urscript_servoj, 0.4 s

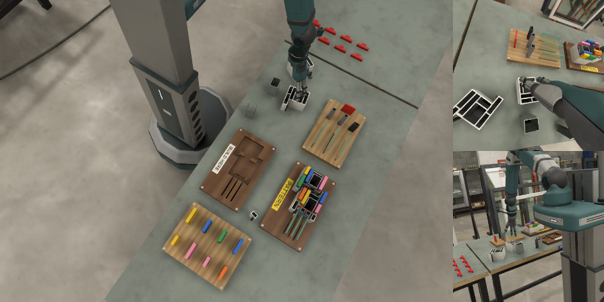R joints 86 50 107 19 41, 125 -453 985, 37 43 -83, -48 -67 -56, 49, tips 69 88 87, 34 146 93, 5 157 97. Torso joints 862. Base. Camera -579 -604 1960, 29 17 -94, 55 -83 2
servoj([1.5013, 0.8776, 1.8666, 0.3313, 0.7195])
rq_move(126)
set_thumb([0.069, 0.088, 0.087])
set_index([0.034, 0.146, 0.093])
set_middle([0.005, 0.157, 0.097])
set_torso([0.862])
set_base([0.000, 0.000, 0.0000])

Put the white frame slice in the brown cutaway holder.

servoj([1.5322, 0.8867, 1.9471, -0.0721, 0.3305])
rq_move(127)
set_middle([0.006, 0.157, 0.097])
set_base([0.000, 0.000, 0.0003])
